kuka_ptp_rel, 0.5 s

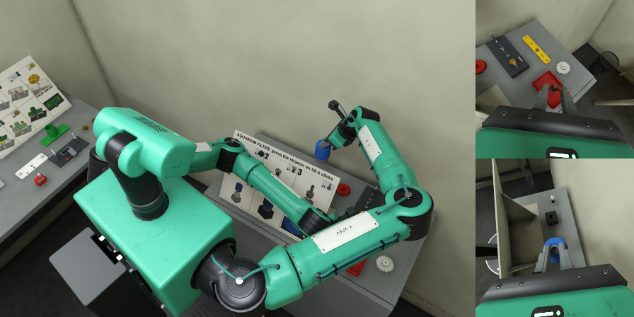R joints 95 27 -106 75 -54 58 -59, 692 -49 263, -5 54 -84, 100 9 0, 18. L joints 61 -11 -91 86 -154 71 61, 491 -307 146, 49 -42 -76, -66 -75 -1, 25. Torso joints 730. Base. Camera -86 -471 1265, 41 47 -78, 68 -73 -8

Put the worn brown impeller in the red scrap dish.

R: GRIP(0.0)
L: PTP_REL {A1 -5.12, A2 -2.03, A3 -3.86, A4 -7.27, A5 -4.90, A6 -5.91, A7 1.19}
L: GRIP(15.5)
